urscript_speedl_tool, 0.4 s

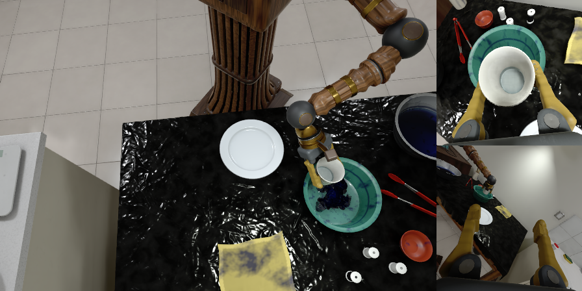R -232 539 728, 55 6 -83, -76 -37 -53, 100. L 273 790 226, 45 71 -54, -76 0 -65, 71. Camera 958, -5 93 37, 100 5 0

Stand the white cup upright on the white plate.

speedl(in_tool([0.000, 0.000, 0.000, 0.00, 0.00, 0.00]), a=5) # right
rq_move(0) # right
speedl(in_tool([-0.143, 0.067, -0.114, -0.48, 0.01, 0.48]), a=5) # left
rq_move(77) # left
